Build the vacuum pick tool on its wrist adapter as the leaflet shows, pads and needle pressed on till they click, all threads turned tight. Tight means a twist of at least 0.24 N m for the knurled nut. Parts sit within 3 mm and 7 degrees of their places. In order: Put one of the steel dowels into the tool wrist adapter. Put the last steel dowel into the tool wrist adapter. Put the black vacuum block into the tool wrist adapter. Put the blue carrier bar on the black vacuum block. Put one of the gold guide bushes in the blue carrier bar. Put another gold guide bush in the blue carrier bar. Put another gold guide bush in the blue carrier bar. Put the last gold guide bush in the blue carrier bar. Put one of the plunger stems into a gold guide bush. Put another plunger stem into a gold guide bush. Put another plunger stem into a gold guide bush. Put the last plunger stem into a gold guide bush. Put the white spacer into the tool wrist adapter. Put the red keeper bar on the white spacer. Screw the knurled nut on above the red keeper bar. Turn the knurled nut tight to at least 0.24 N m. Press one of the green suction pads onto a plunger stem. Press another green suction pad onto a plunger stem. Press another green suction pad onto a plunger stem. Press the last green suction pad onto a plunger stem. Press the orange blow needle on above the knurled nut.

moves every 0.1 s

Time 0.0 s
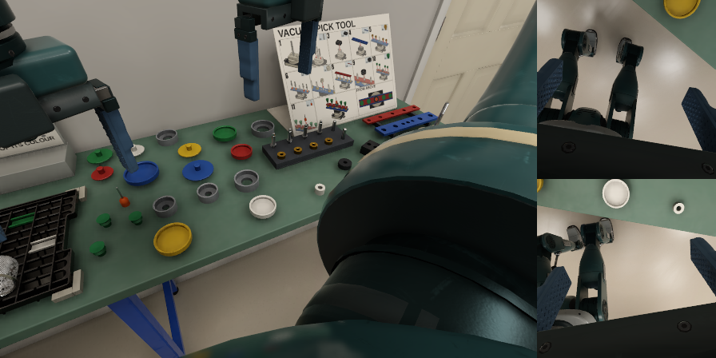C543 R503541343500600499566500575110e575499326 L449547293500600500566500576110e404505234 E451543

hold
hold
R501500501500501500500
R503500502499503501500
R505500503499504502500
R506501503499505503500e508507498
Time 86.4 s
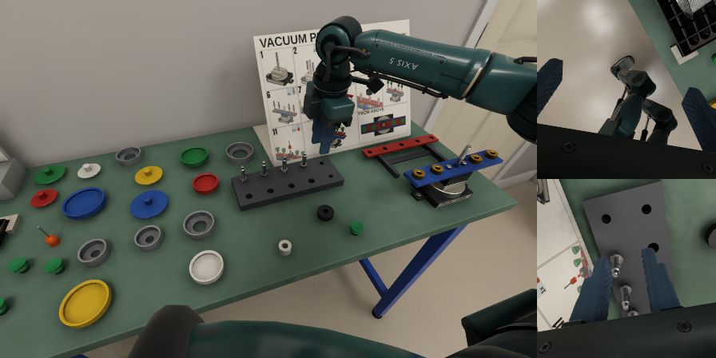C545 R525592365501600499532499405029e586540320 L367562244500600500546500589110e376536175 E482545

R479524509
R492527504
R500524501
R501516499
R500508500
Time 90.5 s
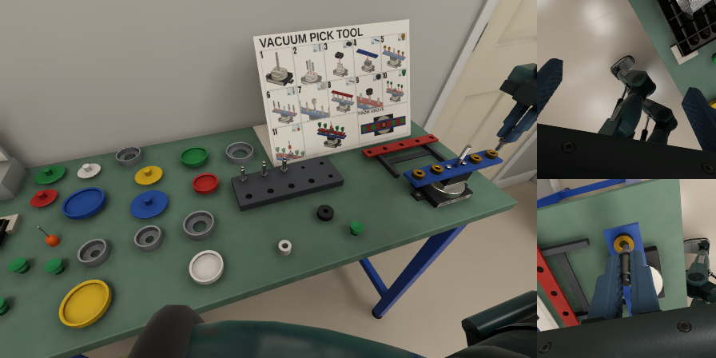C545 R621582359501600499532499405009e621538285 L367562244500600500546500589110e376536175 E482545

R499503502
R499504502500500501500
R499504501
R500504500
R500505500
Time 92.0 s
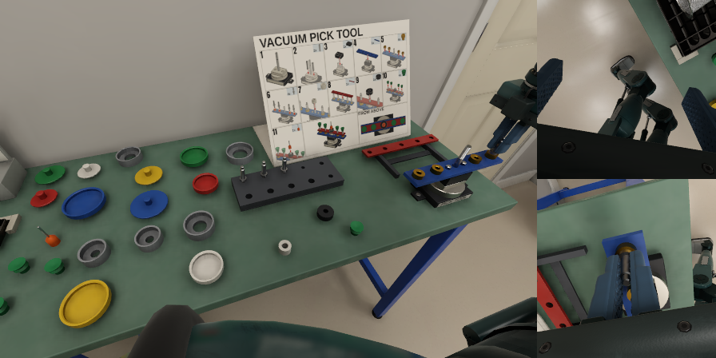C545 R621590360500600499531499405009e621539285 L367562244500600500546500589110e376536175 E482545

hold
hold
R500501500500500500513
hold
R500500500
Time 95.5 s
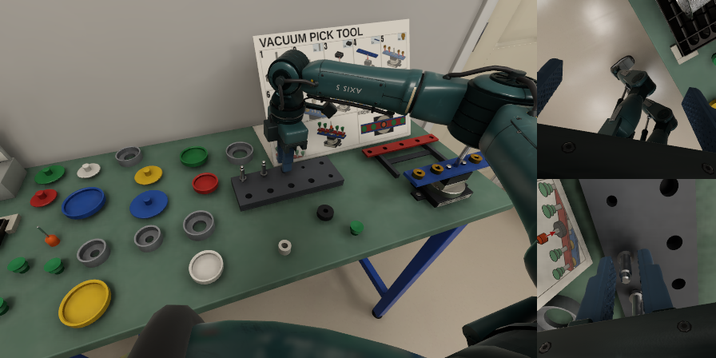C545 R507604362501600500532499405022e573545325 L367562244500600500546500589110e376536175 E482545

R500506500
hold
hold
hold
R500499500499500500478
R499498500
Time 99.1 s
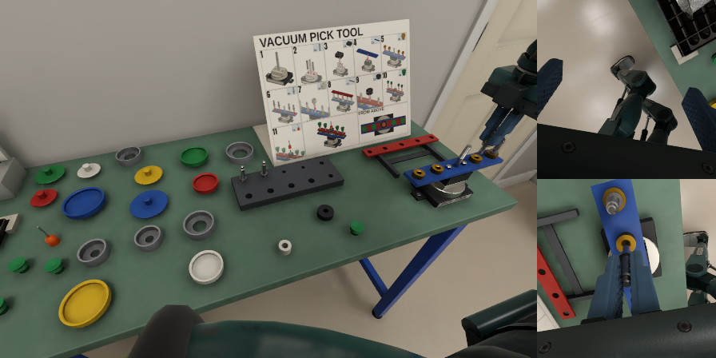C545 R610581356501600498532498405009e622538283 L367562244500600500546500589110e376536175 E482545

hold
hold
hold
R499502500501499500500
R499503500
R500504500501500500500
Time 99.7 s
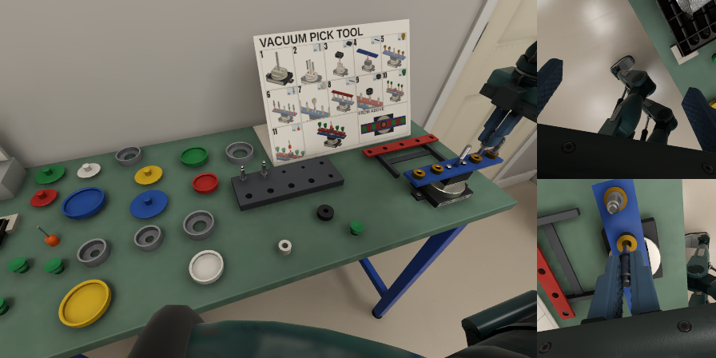C545 R610582356501600499533499406009e622538283 L367562244500600500546500589110e376536175 E482545

R500504500
R500505500
R500505500
R500505500
R500505500
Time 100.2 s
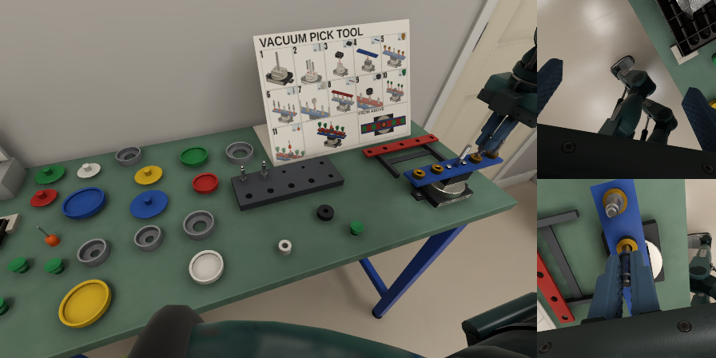C545 R610585356501600500533500405009e622538282 L367562244500600500546500589110e376536175 E482545

R500506500
R500506500
R500505500
R500505500
R500506500
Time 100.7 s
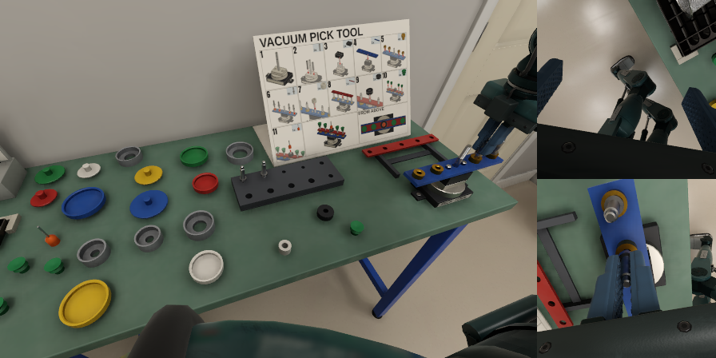C545 R610588356501600500533500405009e622538282 L367562244500600500546500589110e376536175 E482545

R500505500
hold
R500501500
hold
hold
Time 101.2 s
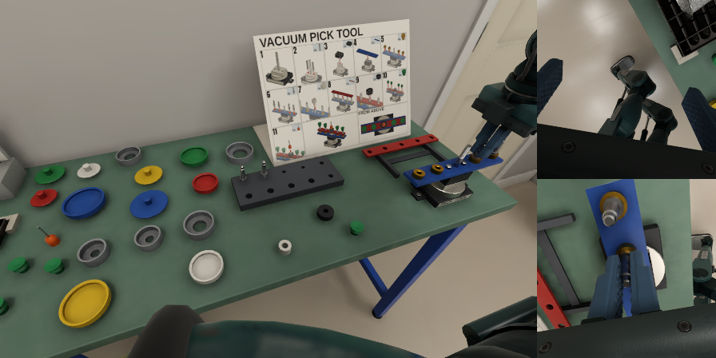C545 R610590356501600500533500405009e622538282 L367562244500600500546500589110e376536175 E482545

R500499500500500500513
hold
hold
hold
hold
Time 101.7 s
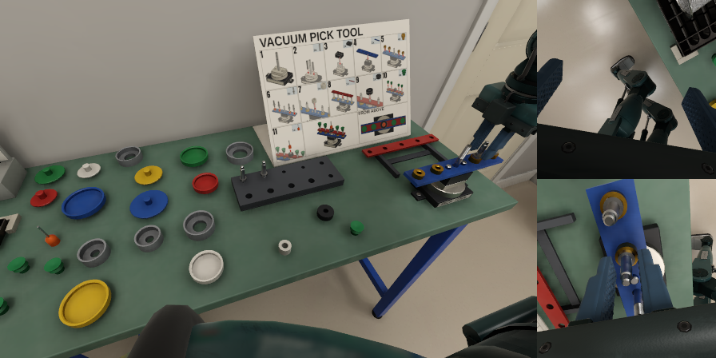C545 R610589356501600500533500405022e622538282 L367562244500600500546500589110e376536175 E482545

R500494500
R500487500
R500480500
R497475500
R485474500
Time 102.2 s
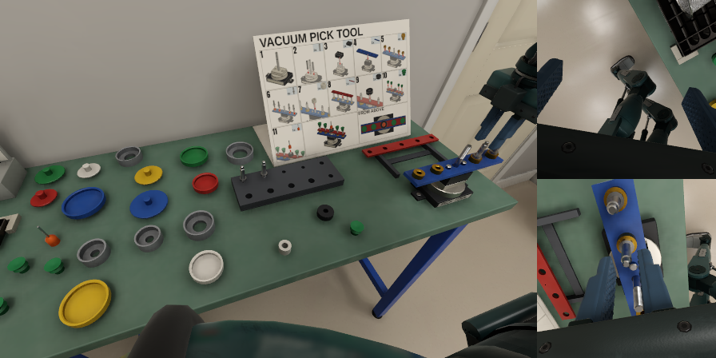C545 R609581356500600500533500405022e622538283 L367562244500600500546500589110e376536175 E482545

R471477500
R458489501
R449501501e492496515 Le501500500
R446507501499500500500e490497517
R445509501e487499520
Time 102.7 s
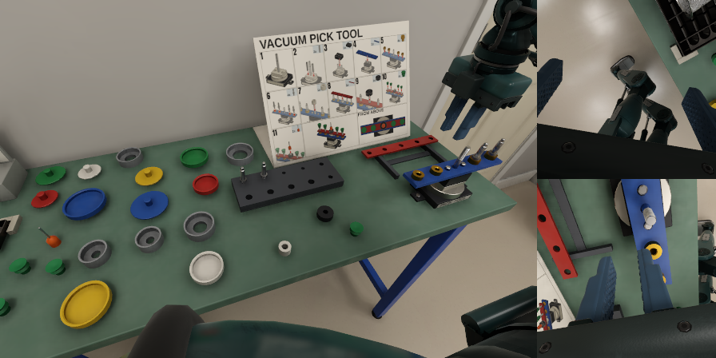C545 R586577357501600500533500405022e618537290 L367563244500600500546500589110e376537175 E482545

R445510501e485500521
R446509502
R446509501
R446510501500500501500
R445510501
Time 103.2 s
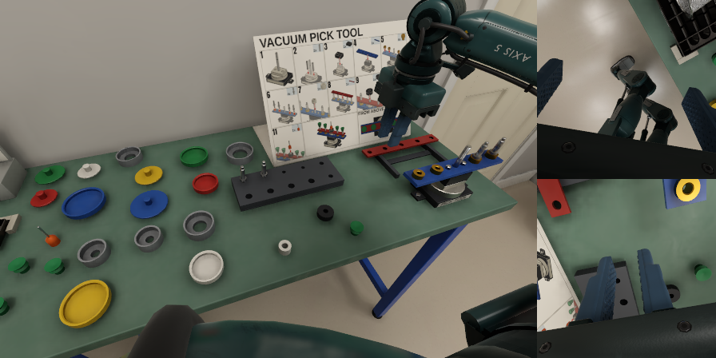C545 R556582357501600500533499405022e608537304 L367562244500600500546500589110e376537176 E482545

R446509501
R446509502e469500526
R446510502e466500526
R446510501e463502525
R446510501e461504522
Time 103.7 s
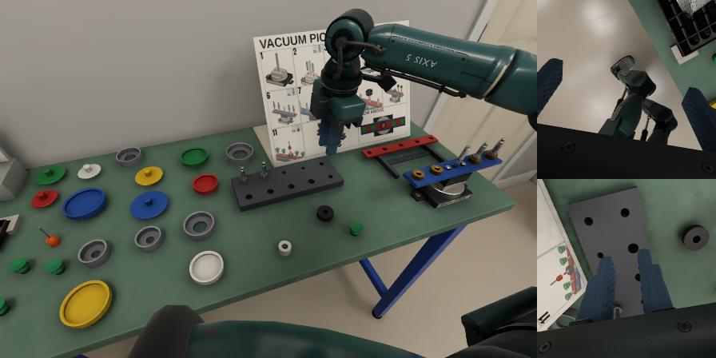C545 R526588358501600500533499405022e590538318 L367562244500600500546500589110e376537175 E482545

R445509501e458503520
R446510501
R449512501500501500500
R455516501
R473524501
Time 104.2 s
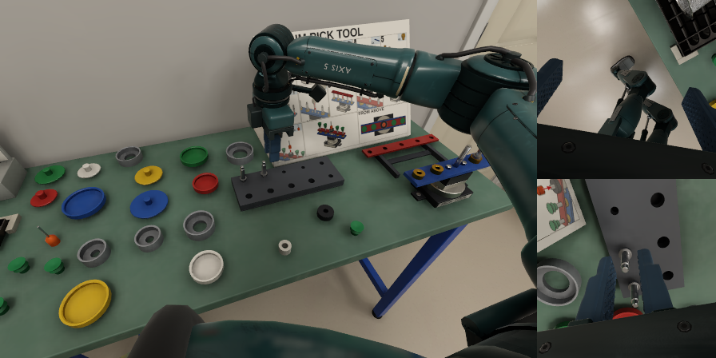C545 R500593358501600500532499405022e566541327 L367562244500600500546500589110e376537176 E482545

R491530500
R501525500
R501515500
R500507500
hold
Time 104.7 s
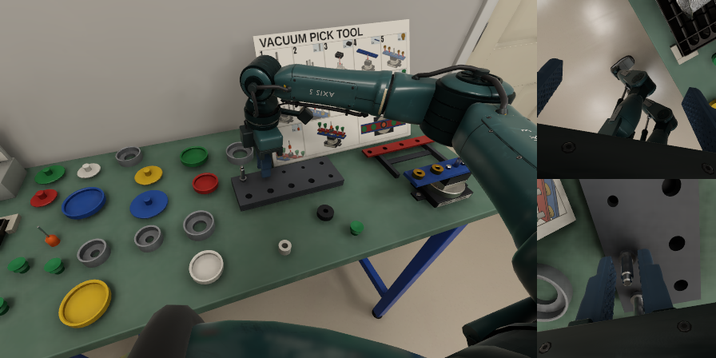C545 R496605358501600500532499405022e564546327 L367562244500600500546500589110e376537176 E482545

hold
hold
hold
R500500500500500500478
hold
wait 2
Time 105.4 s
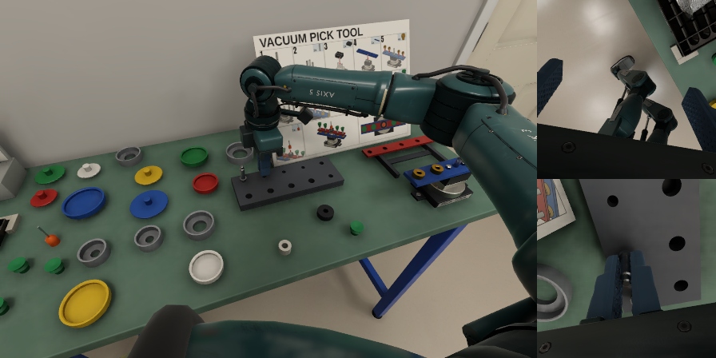C545 R496605358501600500532500405009e564546327 L367562244500600500546500589110e376537176 E482545

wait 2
R500498501
R500494501
R500489500
R500484500
R506481499
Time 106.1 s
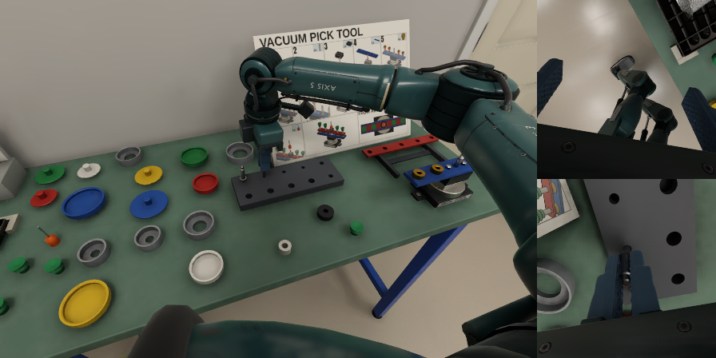C545 R496600358501600500532500405009e564544327 L367562244500600500546500589110e376537176 E482545

R516478498
R529479497
R541484495
R547488494
R549490494499499500500
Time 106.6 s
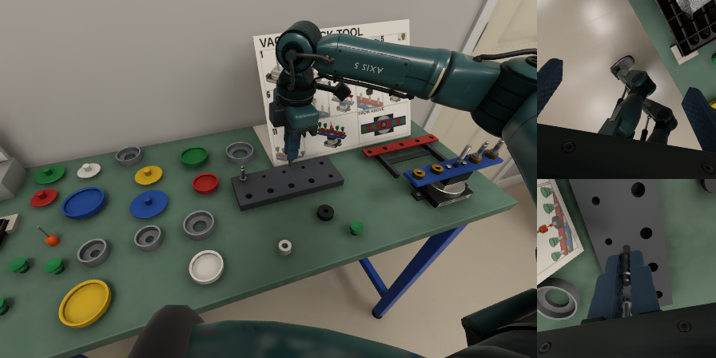C545 R513591356501600500532500405009e580540323 L367562244500600500546500589110e376537176 E482545

R549490494
R548490495
R548490494
R549491494
R550491495
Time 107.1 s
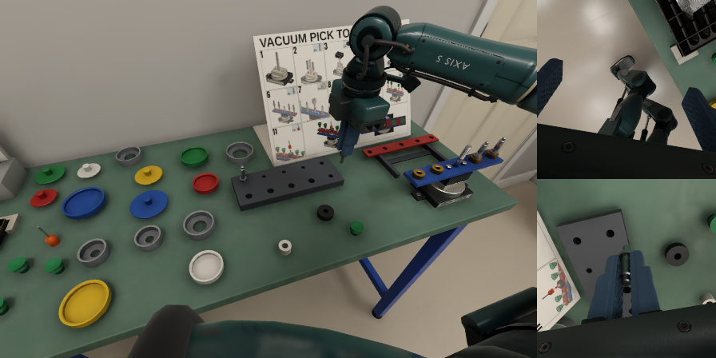C545 R537586354500600499533499405009e601538310 L367562244500600500546500589110e376537176 E482545

R549490494
R548490494
R548490494
R549490494
R549491495
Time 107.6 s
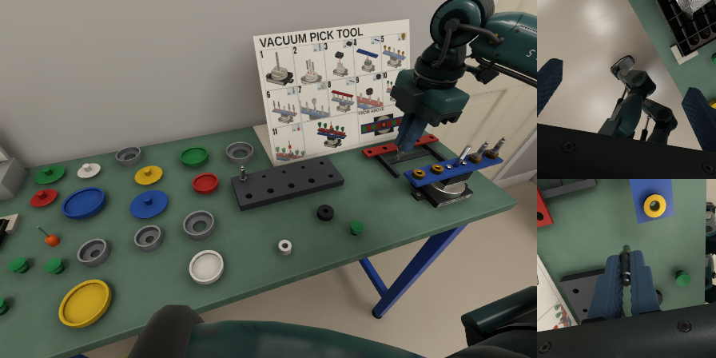C545 R567580350500600499533499405009e616537294 L367562244500600500546500589110e376537176 E482545

R546495495
R540500495
R529505496
R515509499
R506508500
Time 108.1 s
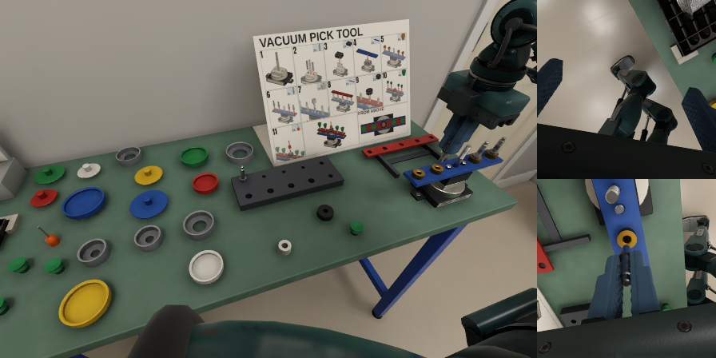C545 R585580348500600499532499405009e621538284 L367562244500600500546500589110e376537176 E482545

R501504500
hold
hold
hold
R500501500
R500503500
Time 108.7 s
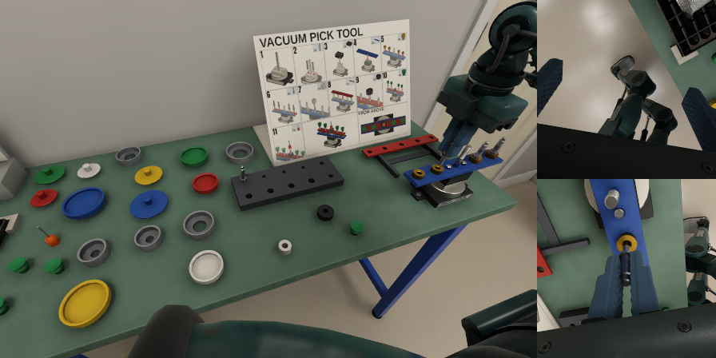C545 R585582348500600499533499405009e622538283 L367562244500600500546500589110e376537176 E482545

R499505499501500500500
R499505499
R500505500
R500506500
R500506500
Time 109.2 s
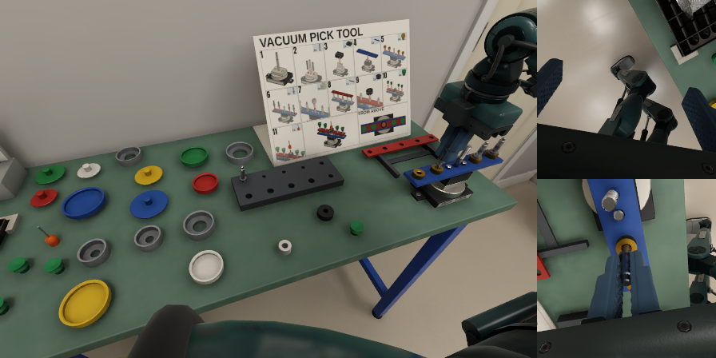C545 R585585348500600500533500405009e622538283 L367562244500600500546500589110e376537176 E482545

R500506500
R500505500
R500505500
R500505500
R500505500
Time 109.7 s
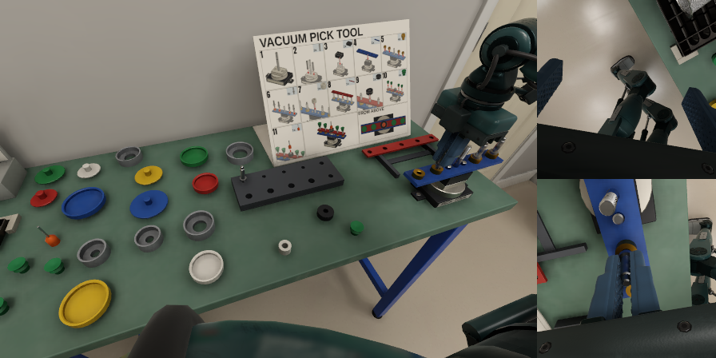C545 R585588348500600500533499405009e622538282 L367562244500600500546500589110e376537176 E482545

R500505500
R500504500
hold
hold
R500499500
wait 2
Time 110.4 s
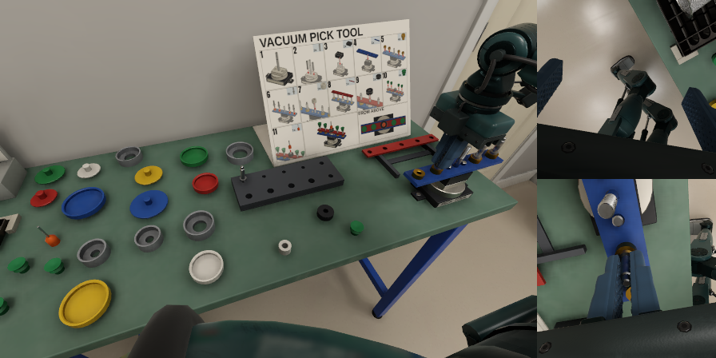C545 R585589348500600500533500405009e622538282 L367562244500600500546500589110e376537176 E482545

R500500500500500500513
hold
hold
hold
R500497500
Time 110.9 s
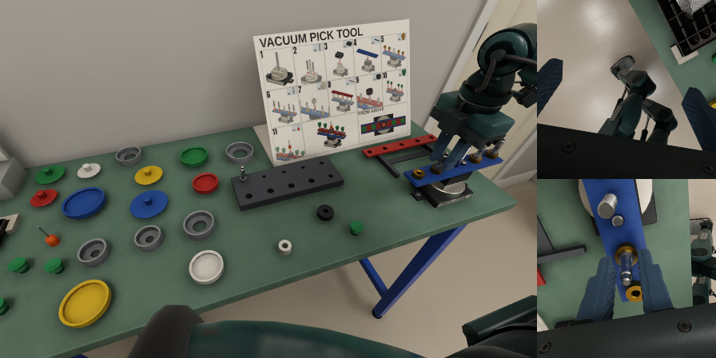C545 R585589348500600500533499405022e622538282 L367562244500600500546500589110e376537176 E482545

R500492500
R500484500
R500477500
R492477501
R476484502
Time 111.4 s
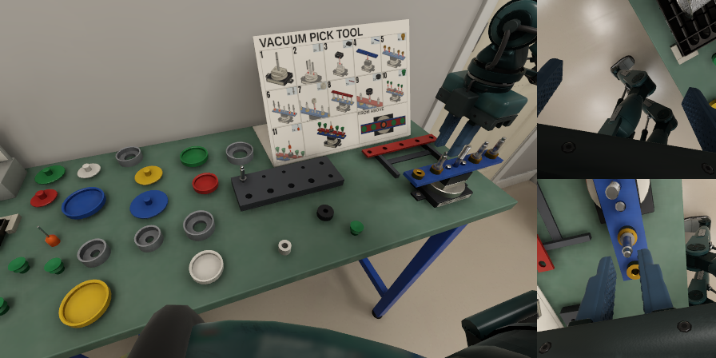C545 R582579348500600500532500405022e621538284 L367562244500600500546500589110e376537176 E482545

R460494503e489497522 Le501500500
R451503503
R448507503
R447509503
R447508504
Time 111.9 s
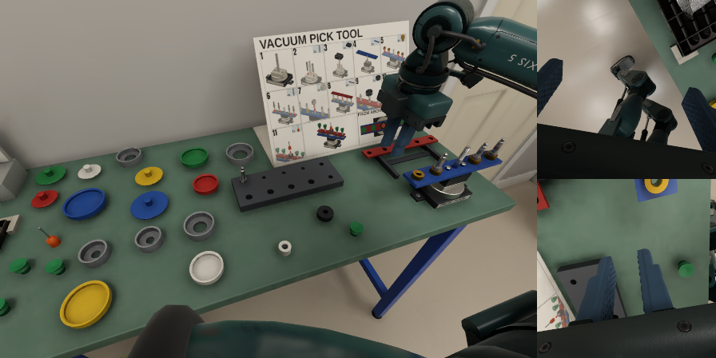C545 R555582350501600500533499405022e612539299 L367563244500600500546500589110e376538176 E482545

R446509504
R447509504
R447508504
R447508503
R447508503500500501500
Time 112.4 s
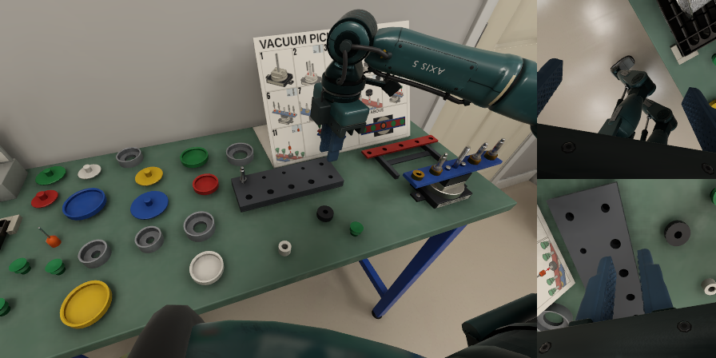C545 R526587352501600500533499405022e594541316 L367563244500600500546500589110e376538176 E482545

R447508504
R447508504e458489521
R446509503500500500500 Le501498500
R447507504
R449510503
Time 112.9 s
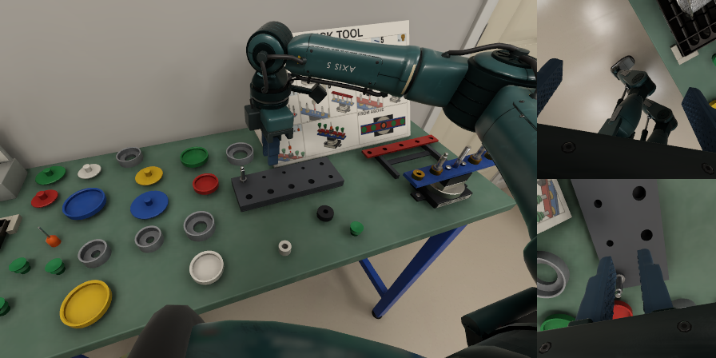C545 R496591354501600499532499405022e569539326 L367562244500600500546500589110e376537176 E482545

R452514503
R463519503
R482526502
R497527501
R501520501
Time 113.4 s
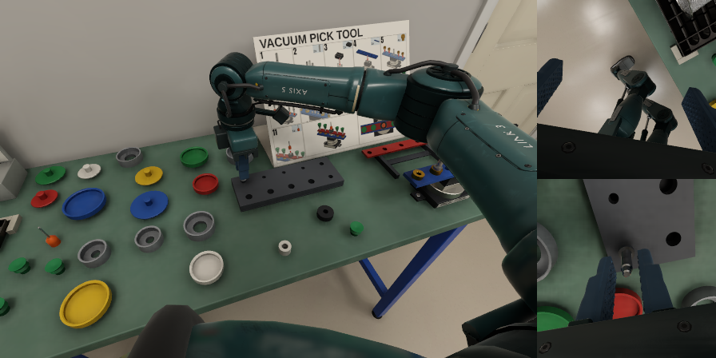C545 R484602354501600500532499405022e554545328 L367562244500600500546500589110e376537175 E482545

R501511501
R500505500
hold
hold
R501500500500500500478
R501501499
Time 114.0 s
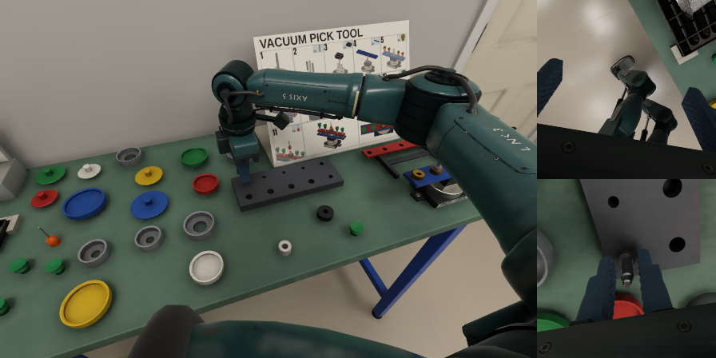C545 R484605354501600500533500405017e554546328 L367562244500600500546500589110e376537175 E482545

hold
R500499500
R500496500
R500492500
R500487500
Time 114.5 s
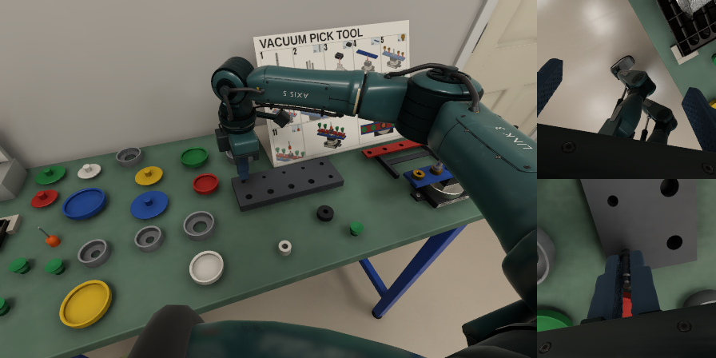C545 R484604354501600500533500405009e554545328 L367562244500600500546500589110e376537175 E482545

R502483500
R513479498
R527477497
R540481495
R550487494499500500500
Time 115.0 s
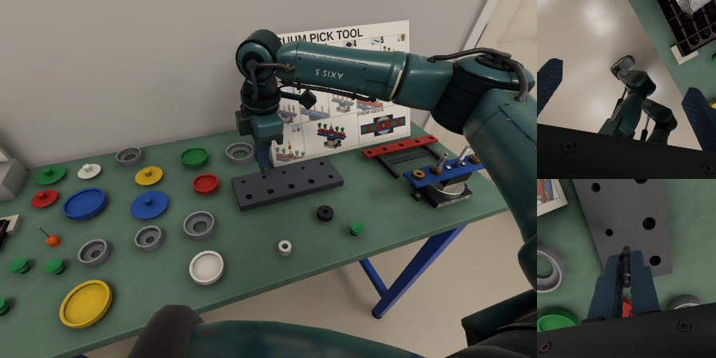C545 R495593353500600500532500405009e566541327 L367562244500600500546500589110e376537175 E482545

R554490494
R554491493
R554491493
R554491494
R554491494
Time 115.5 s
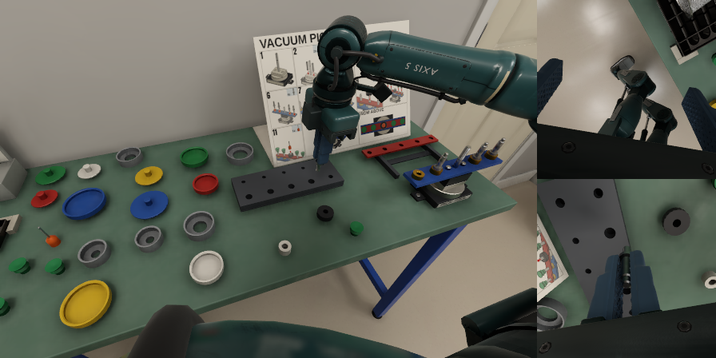C545 R527587349500600499532499405009e592539317 L367562244500600500546500589110e376537175 E482545

R554491493
R555491493
R554491494
R554491494500500499500
R553491494
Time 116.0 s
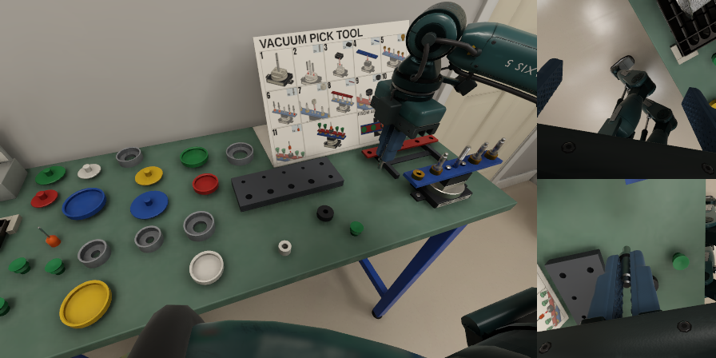C545 R557582346500600499533499405009e612538299 L367562244500600500546500589110e376537175 E482545

R549492494
R543496494
R530501496
R516504498
R506503500
